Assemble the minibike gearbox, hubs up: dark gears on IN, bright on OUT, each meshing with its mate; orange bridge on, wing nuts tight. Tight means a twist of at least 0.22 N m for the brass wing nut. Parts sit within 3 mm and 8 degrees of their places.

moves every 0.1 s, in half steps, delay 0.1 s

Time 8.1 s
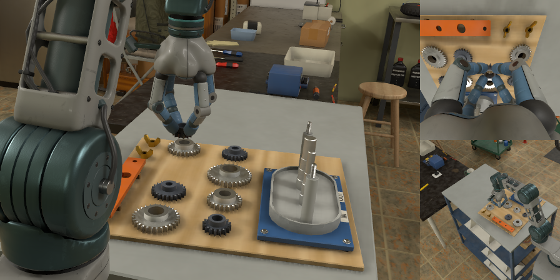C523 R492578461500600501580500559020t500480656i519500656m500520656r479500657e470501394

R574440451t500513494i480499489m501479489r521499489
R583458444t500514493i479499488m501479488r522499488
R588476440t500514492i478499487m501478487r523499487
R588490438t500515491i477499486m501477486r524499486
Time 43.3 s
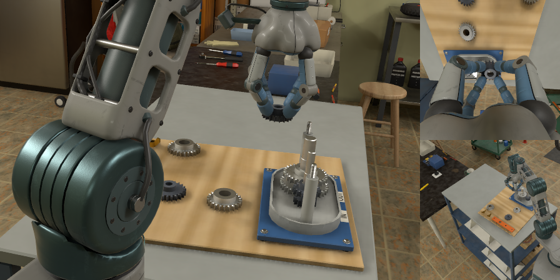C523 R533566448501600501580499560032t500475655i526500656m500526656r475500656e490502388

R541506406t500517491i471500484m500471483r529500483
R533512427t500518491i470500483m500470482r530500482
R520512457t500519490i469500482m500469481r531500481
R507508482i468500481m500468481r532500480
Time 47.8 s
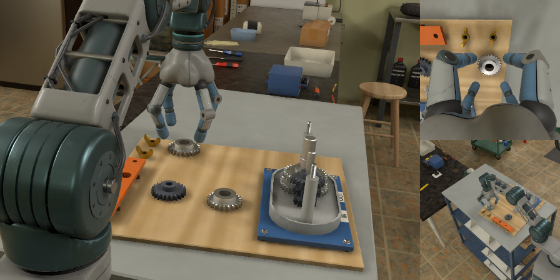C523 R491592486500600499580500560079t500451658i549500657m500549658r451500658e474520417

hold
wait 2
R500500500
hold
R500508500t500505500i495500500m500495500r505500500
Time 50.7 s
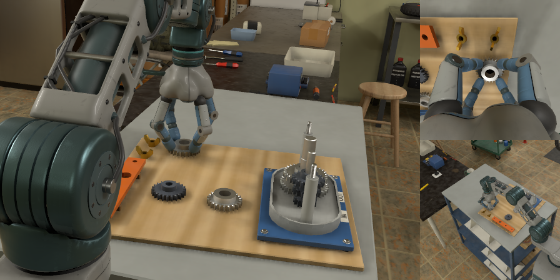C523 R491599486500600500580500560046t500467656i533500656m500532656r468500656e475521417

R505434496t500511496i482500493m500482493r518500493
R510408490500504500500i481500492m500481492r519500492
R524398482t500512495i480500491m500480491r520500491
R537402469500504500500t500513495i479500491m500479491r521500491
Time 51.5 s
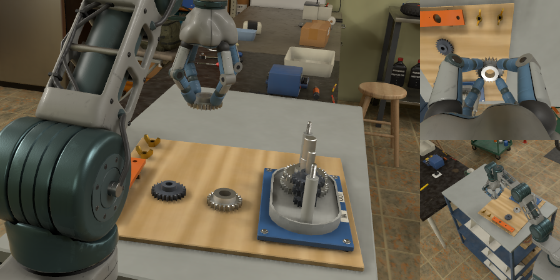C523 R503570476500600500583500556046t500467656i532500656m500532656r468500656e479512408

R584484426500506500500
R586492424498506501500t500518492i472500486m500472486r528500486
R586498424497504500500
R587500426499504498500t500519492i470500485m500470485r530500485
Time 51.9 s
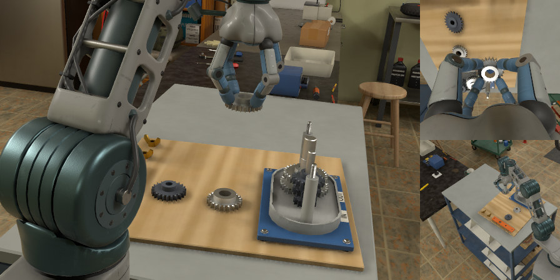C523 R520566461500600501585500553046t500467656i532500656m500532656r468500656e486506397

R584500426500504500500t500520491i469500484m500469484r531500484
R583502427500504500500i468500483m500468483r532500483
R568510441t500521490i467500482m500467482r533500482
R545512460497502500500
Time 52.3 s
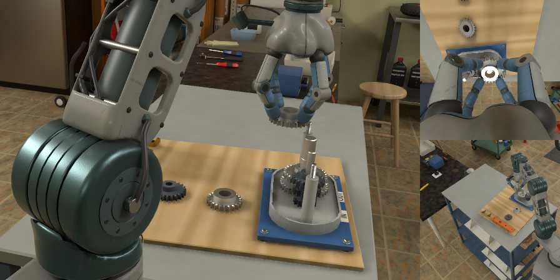C523 R538566445500600501586500551046t500467656i532500656m500532656r468500656e493503389

R521508481t500523489i465500481m500465481r535500481
Ri464500480m500464480r536500480
R499498498t500524488i463500479m500463479r537500479
R499498498t500525488i462500478m500462478r538500478
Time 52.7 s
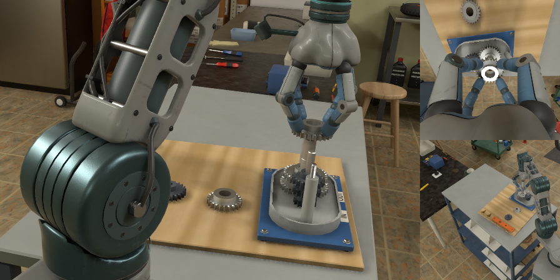C523 R544568440500600499587500550046t500467656i532500656m500532656r468500656e496503387

hold
R500504500
R498514501
R498524501
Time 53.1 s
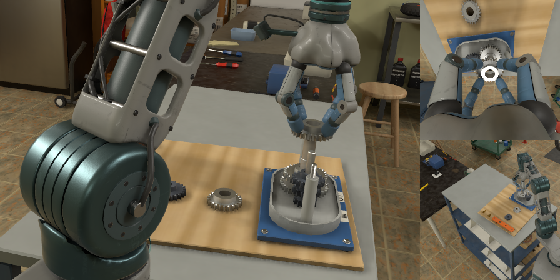C523 R544569440500600499587500550046t500467656i532500656m500532656r468500656e496503387

R500528500
R500532500
R500538500
R500538500
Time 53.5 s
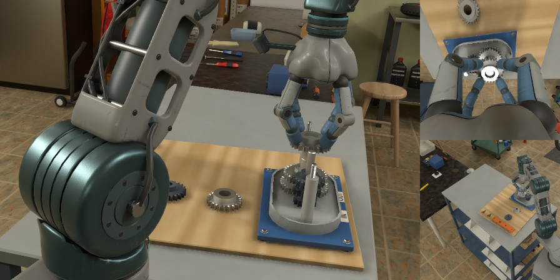C523 R544575440500600499587500550046t500467656i532500656m500532656r468500656e496504387

R499532498
R499520498
R500510500
hold
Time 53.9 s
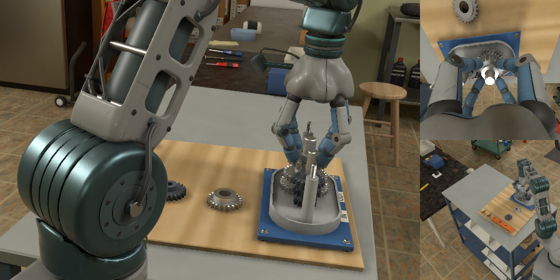C523 R544582440500600499587500550046t500467656i532500656m500532656r468500656e496504388

R500498500502500499500
hold
hold
R500506500
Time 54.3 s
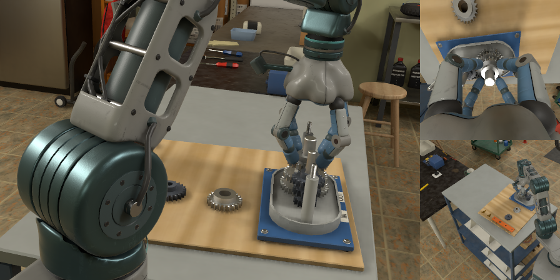C523 R544582440500600500587500550046t500467656i532500656m500532656r468500656e496504388

R500512500
R500510500
hold
hold
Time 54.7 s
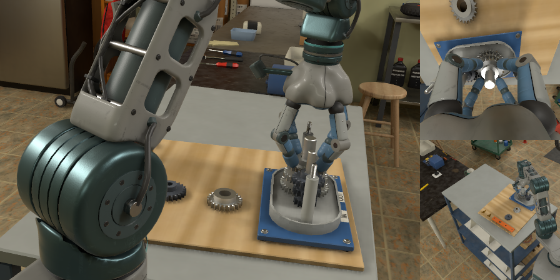C523 R544584440501600500587500550046t500467656i532500656m500532656r468500656e496504388

Rr537500479
R500500500t500517492i473500486m500473486r527500486
R500494500t500501499i494500497m500494497r506500497
R500482500t500489501i511500501m500511501r489500501
R494458499500498500500t500487502i514500502m500514502r486500502
R484436499t500487502i515500502m500515502r485500502
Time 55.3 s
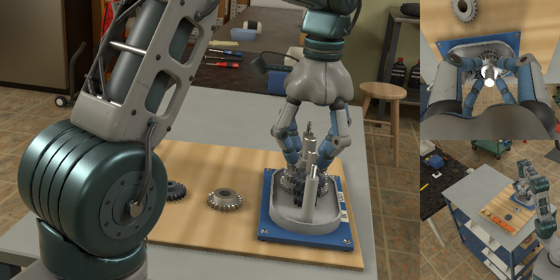C523 R544581440500600500587500550053t500463656i535500656m500535656r465500656e496504388

R456430501500496500500t500495501i507500501m500508501r493500501
R426434501500496500500m500502500
R400454501498496501500
R390478501498494501500
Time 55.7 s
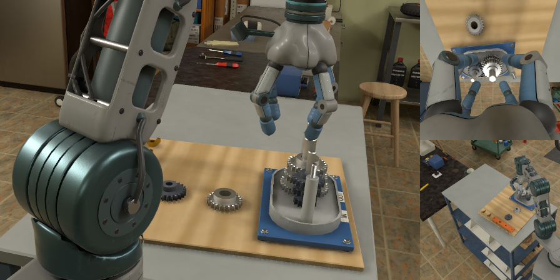C523 R533568440501600500585499552072t500454658i546500658m500546657r454500657e489500384

R386498502i499500500
R384508500500496500500
R387520501498494501500e445486471
R392536500498494501500
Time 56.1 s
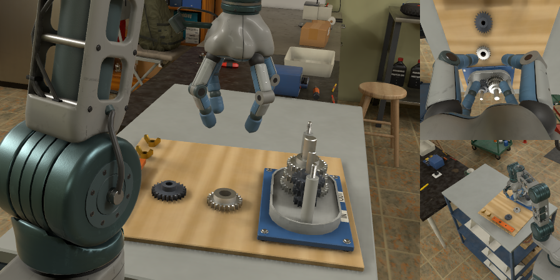C523 R509567440501600500583499555072t500455658i545500658m500545657r454500657e474496379

R404556500500494503500
R416572502
R440584501501496502500
R464586500500496500500
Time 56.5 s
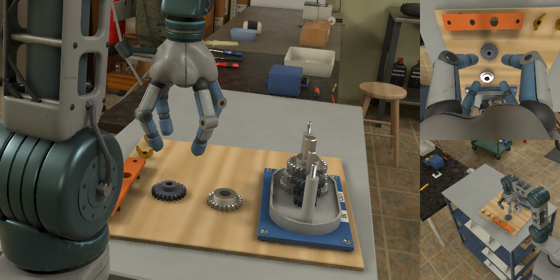C523 R490580441500600500581500558072t500455658i545500658m500545657r455500657e466495376

R484566499
R494542499
R500520500
R500508500
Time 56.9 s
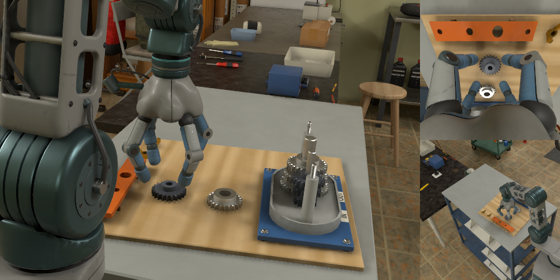C523 R487593440500600499580500559072t500455658i545500658m500545657r455500657e465495380

hold
hold
R502500499
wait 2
R501514502t500505500i495500500m500495500r505500500
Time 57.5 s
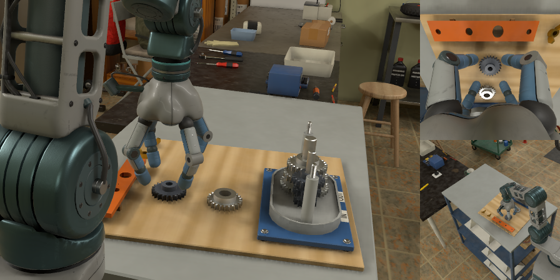C523 R487593441500600500580500559072t500455658i545500658m500545657r455500657e465495380

R503526500
R502532499t500505500i495500500m500495500
R502528499t500505500i495500500m500495500r504500500
R500518500t500505500i495500500m500495500r504500500
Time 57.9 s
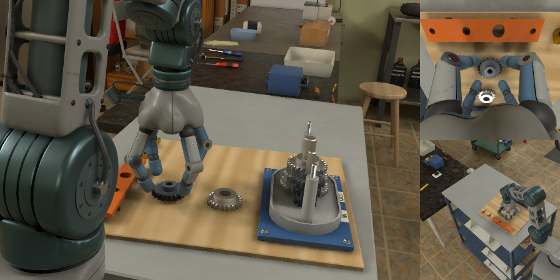C523 R487598441500600500580500559063t500459658i541500657m500541657r459500657e466496382

Rt500505500i495500500m500495500r504500500
Rt500502500i495500500m500495500r504500500
Rt500500499i501500500m500501500r504500500
Rt500499500i501500500m500501500r504500501
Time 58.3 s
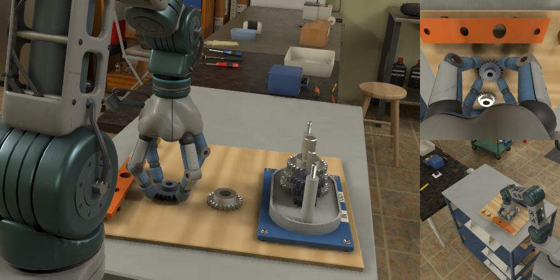C523 R487600441500600500580500559054t500463658i536500658m500537658r463500657e466496383

Rt500501499i498500499m500498499r501500500
Rt500507498i489500497m500490497r507500497
Rr507500497
Rm500492498
Ri493500498
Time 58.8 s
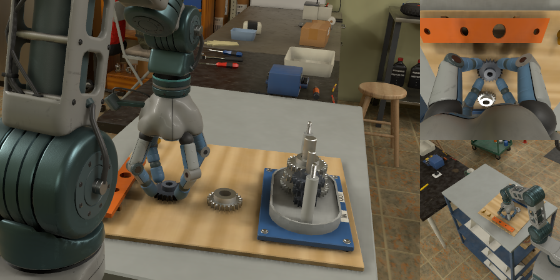C523 R487600441500600500580500559046t500467656i532500656m500532656r468500656e466496383

Rt500503500i495500499m500495499r504500499
Rt500503500i495500499m500495499r504500499
Rt500504499i493500498m500494498r505500498
Rt500504499i492500497m500493498r507500498
Rt500504499i491500497m500492498r508500498
Ri490500496m500490497r509500497
Rt500505498i489500495m500489496r510500496
R502496499t500506498i487500495m500488495r512500495
R502480499
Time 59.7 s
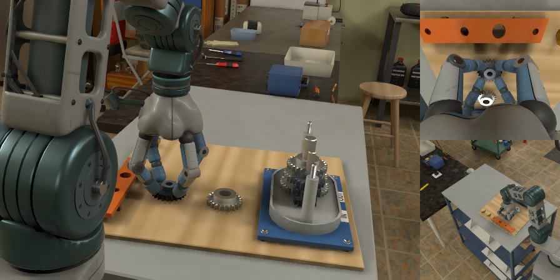C523 R487599441500600500580500559039t500471656i529500656m500529656r471500656e466496383

R504450499t500508497i485500494m500486494r514500494
R506420498t500509497i484500493m500484494r515500494
R518402497t500509496i483500492m500483493r516500493
R532396493t500510496i481500492m500482492r517500492
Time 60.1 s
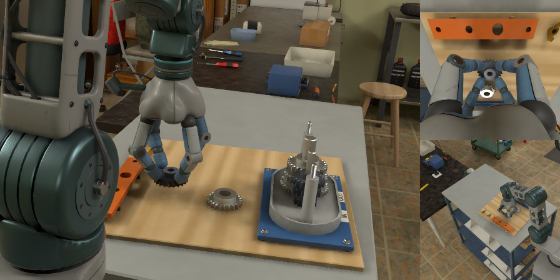C523 R488590440500600500581500559039t500471656i529500656m500529656r471500656e465495379

R553404487t500511495i480500491m500481491r519500491
R574420481t500512495i479500490m500480491r520500491
R591442478i478500489m500479490r521500490
R602464475t500513494i477500488m500478489r522500489
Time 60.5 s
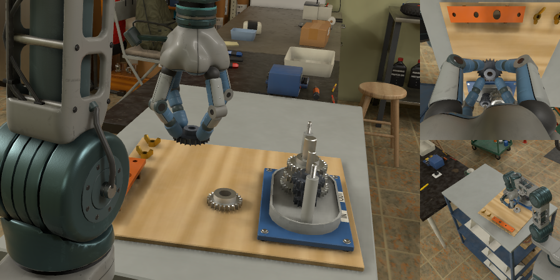C523 R498571438500600500580500559039t500471656i529500656m500529656r471500656e467494373

R608484473t500514494i476500488m500477488r523500489
R609494472t500515493i475500487m500475487r524500488
R611500473i474500486m500474487r525500487
R611502473t500516492i473500485m500473486r526500486
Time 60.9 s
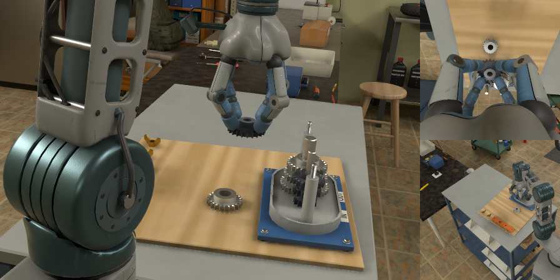C523 R520566432500600500580500559039t500471655i528500656m500529656r471500656e478495374

R597508476t500517492i472500485m500472485r527500486
R574512481t500518492i471500484r528500485
R543512487t500518491i470500483m500470483r529500484
R518506494t500519491i469500482m500469483r530500483
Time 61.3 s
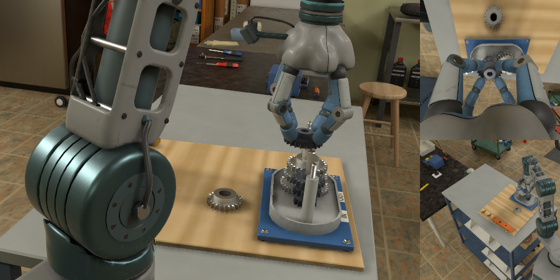C523 R540568427500600500580501559039t500471655i528500656m500529656r471500656e490497376

Rt500520490i468500481m500468482r531500482
R498498501t500521490i467500481m500467481r532500482
Ri466500479m500466480r533500480
Rt500522489i465500479m500465479r534500480
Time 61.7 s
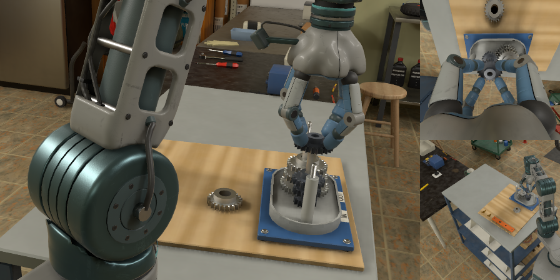C523 R542568426500600500581500559039t500471655i528500656m500529656r471500656e491497376

Rt500523488i464500478m500464478r535500479
R500506500i463500477r536500478
R498516501
R497528500
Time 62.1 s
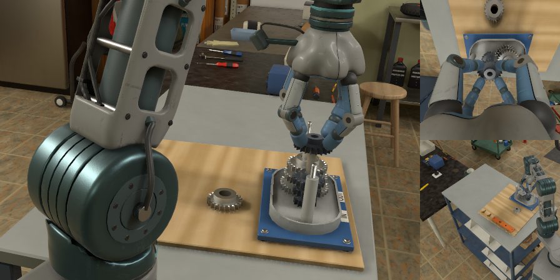C523 R542569427500600500581500559039t500471655i528500656m500529656r471500656e491497376

R499536498
R500540500
R500536500
R500524500
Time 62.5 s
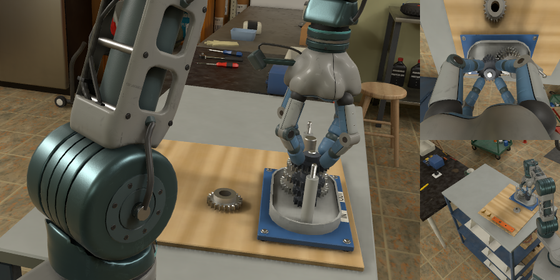C523 R542577427500600500580500559039t500471655i528500656m500529656r471500656e491498377

hold
R500502500
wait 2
Rt500520490i467500480m500467481r533500481
R500500500t500507496i485500492m500485492r515500492
R500494500t500490501i508500500m500508500r493500500
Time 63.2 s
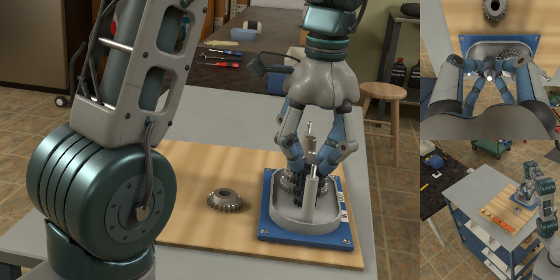C523 R542579427500600500580500559039t500471655i528500656m500529656r471500656e492498377

R498482501t500484503i516500502m500516502r484500502
R490458503t500482503i519500502m500519502r482500502
R475442504t500491501i513500502m500513502r487500502
R444444513r495500501
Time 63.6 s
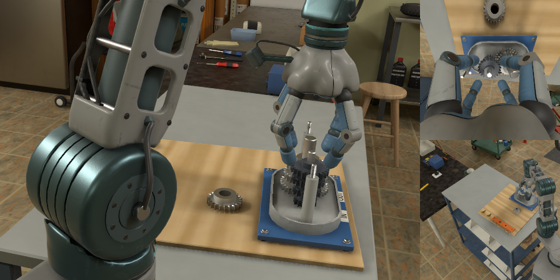C523 R541573427500600500580500559069t500455658i543500657m500543657r457500657e491498377

R413460521t500501500i501500500m500501500
R395488527
R397518526r501500500
R415556520
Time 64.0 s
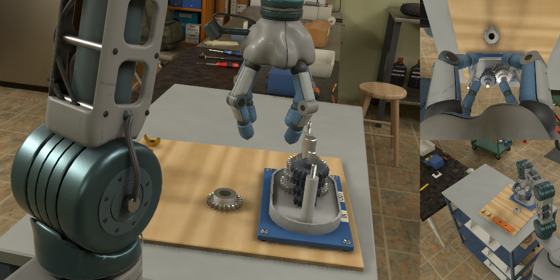C523 R523567431501600500580499559071t500455657i545500657m500545657r454500658e480495374

R437584516
R460596510
R478592504
R491570502
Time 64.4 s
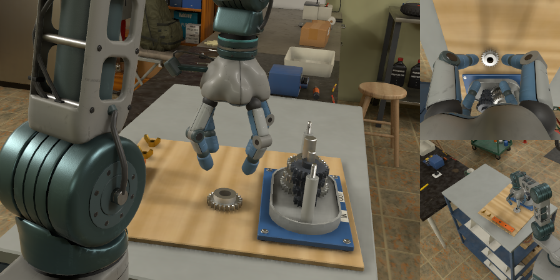C523 R511585434500600499581500559071t500455658i545500657m500545657r455500658e474495376

R497542500
R500520500
R502510499
hold
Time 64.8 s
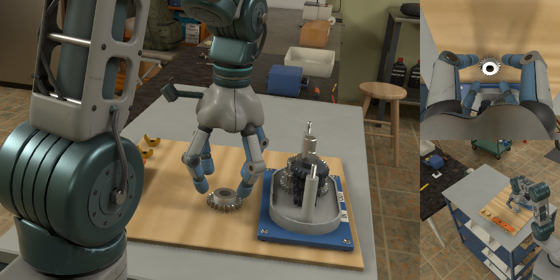C523 R510593435500600500581500559071t500455658i545500657m500545657r455500658e476496380

hold
hold
R500512500t500505500i495500500m500495500r505500500
R500526500
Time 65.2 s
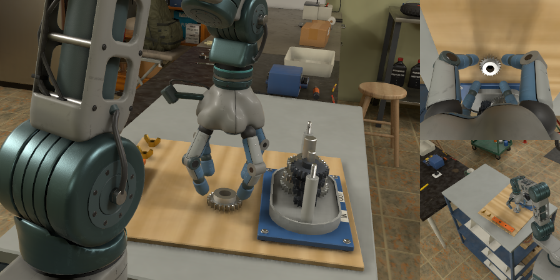C523 R510594434500600500581500559071t500455658i545500657m500545657r455500658e476496380

R500532500t500505500i495500500r505500500
R500528500t500505500i495500500m500495500r505500500
R500518500t500505500i495500500m500495500r505500500
R500506500t500505500i495500500r505500500
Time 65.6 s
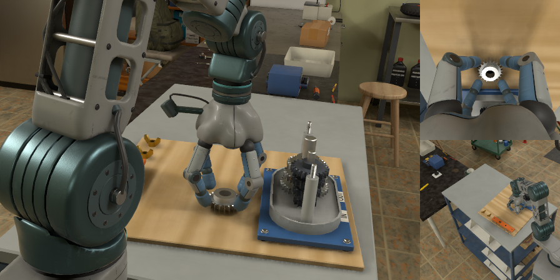C523 R510600434500600500580500559058t500462658i539500657m500539657r461500658e477497382

Rt500505500i495500500m500496500r505500500
Rt500500499i495500500m500501500r501500500
Rt500501500i499500500m500499500r502500500
Rt500506498i492500498m500491498r510500497
Ri493500497m500490497
hold
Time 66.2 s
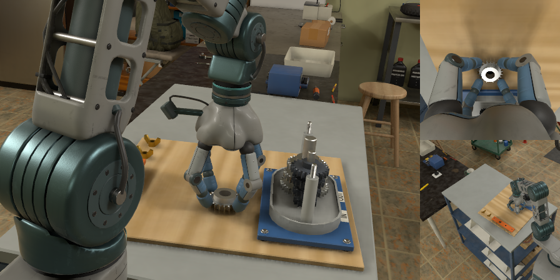C523 R510600434500600500580500559053t500465657i535500658m500537658r464500658e478497382

Rm500494498
Rt500504499i495500499m500495499r506500498
Rt500504499i495500499m500495499r506500498
Rt500505499i493500499m500494499r507500498
Rt500504499i492500497m500493498r508500497
Rt500505499i491500497m500492498r510500497
Rt500506498i490500496m500490497r511500496
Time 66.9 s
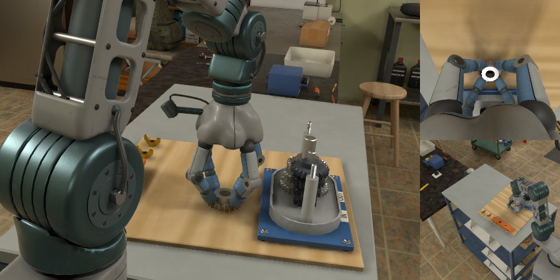C523 R510599434500600500581500559039t500472656i529500656m500530656r471500656e477497382

Ri489500496m500489496r512500496
Rt500507497i487500495m500488495r513500495
R500496500t500508497i486500494m500487495r515500494
R500478500t500509496i485500493m500486494r516500493
R503448500t500510496i484500493m500484494r517500493
R508418501500502500500i483500492m500483493r518500492
R519400505500504500500t500511495i481500491m500482492r519500491
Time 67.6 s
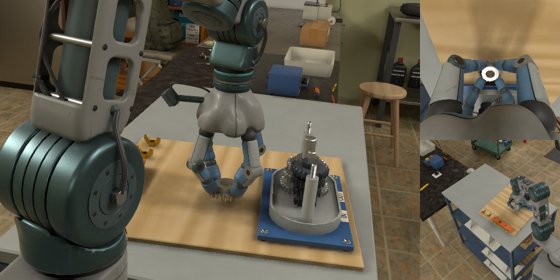C523 R511592434500600500581500559039t500472656i529500656m500530656r471500656e476496380

R533394507500506500500t500512495i480500491m500481491r520500490
R554402509500506500500m500480491r522500490
R577420512500506500500t500513494i478500489m500479490r523500489
R598446516498506501500t500514493i477500488m500477489r524500488
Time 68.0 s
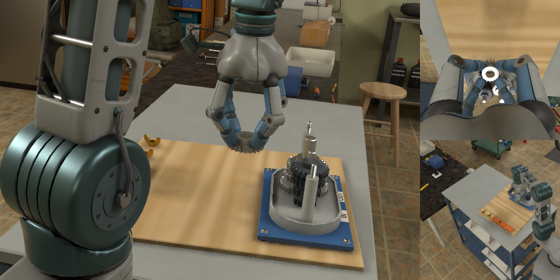C523 R519571436501600500583499556039t500472656i529500656m500530656r471500656e477496377

R610470519498506501500
R601494516500506500500t500516493i475500487m500475488r526500487
R577512512i474500487m500474487r527500486
R546514508502502499500t500517492i473500486m500473486r528500485
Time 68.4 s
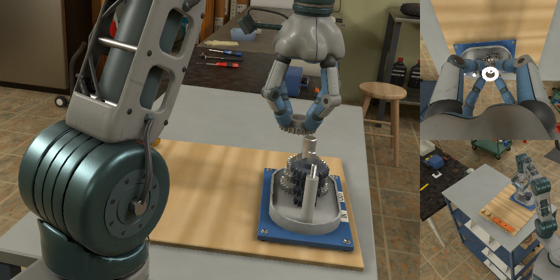C523 R540567439500600499585501552039t500472656i529500656m500530656r471500656e491500384

Rt500518492i472500485m500472486r529500485
R506502501t500519491i471500484m500471484r530500483
Ri470500483m500470484r531500483
Rt500520490i469500482m500469483r532500482
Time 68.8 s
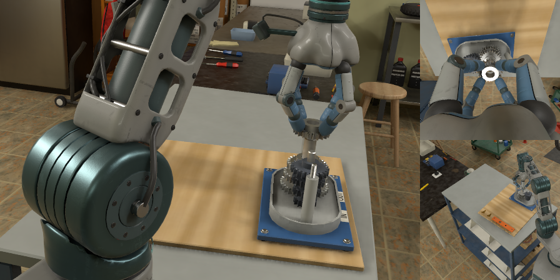C523 R544568440500600500585500552039t500472656i529500656m500530656r471500656e496503386

R499500498t500521490i468500482m500468482r533500481
R497508500t500522489i467500481m500467481r534500480
R497520500i466500480m500466480r535500479
R500528500t500523488i465500479m500465479r536500478
R500528500i464500478m500464479r537500478
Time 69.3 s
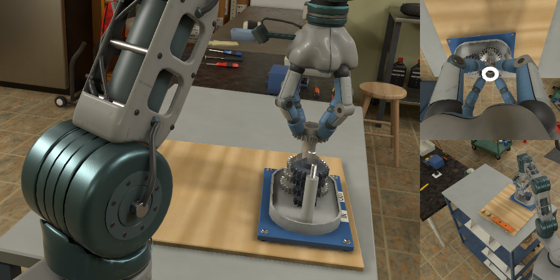C523 R544571440500600500585500552039t500472656i529500656m500530656r471500656e496503386

R499528498t500524487i463500477m500463477r538500476
R499524498
R499516498
hold
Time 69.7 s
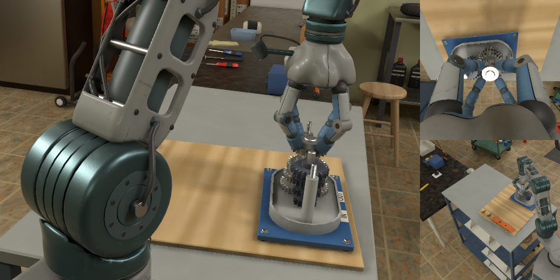C523 R544576440500600500585500552039t500472656i529500656m500530656r471500656e496503386

hold
hold
R500504500
R500512500
hold
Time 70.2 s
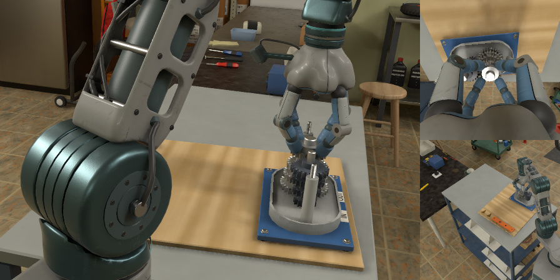C523 R544578440500600500585500552039t500472656i529500656m500530656r471500656e496503387

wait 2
Rt500521489i467500480m500467481r534500480
Rt500507496i485500492m500485492r516500492
R500494500t500489501i508500500m500507500r492500500
R497484500t500483502i517500501m500516501r483500501
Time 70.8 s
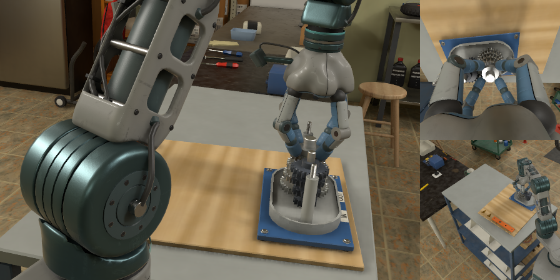C523 R544579440500600500585500552039t500472655i529500656m500530656r471500656e496503387

R487466500t500480503i520500502m500519502r481500502
R473454501t500490502i514500502m500513502r487500502
R443454501t500497500i505500501m500505501
R414460500500498500500t500501500r499500500
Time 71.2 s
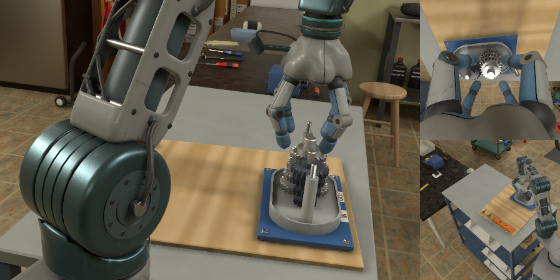C523 R541573440500600500585500552073t500454658i546500657m500545657r455500657e494502386

R397470501500496500500i499500500
R394480500m500499500
R394490500498498501500
R392496500498496501500
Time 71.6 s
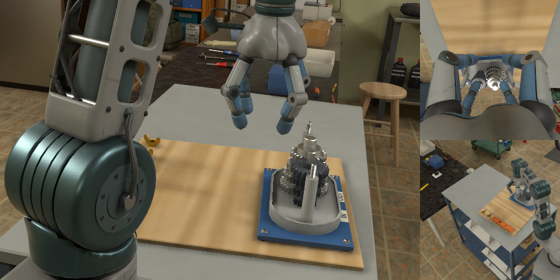C523 R522566440501600501584499554073t500454658i546500657m500546657r454500658e480497380

R390500501
R393502501498496501500
R394510500
R394518500498496501500
